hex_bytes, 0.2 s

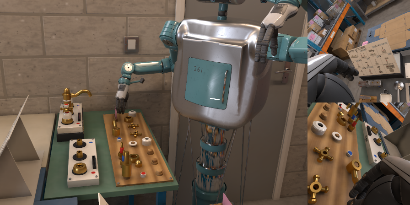R -144 613 1570, 0 100 0, -31 0 -95, 4, tips 15 37 124, 21 55 126, 5 58 125. L 316 165 875, 0 100 0, 61 0 79, 96, tips 15 12 123, 21 -106 124, 4 -106 125. Base. Camera 696, 1 34 94, 100 -3 0

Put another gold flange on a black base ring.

8386B488A8008008009BA80077180180087D7F780088F7FF800800800800800800000800800800800800800800800800800800800
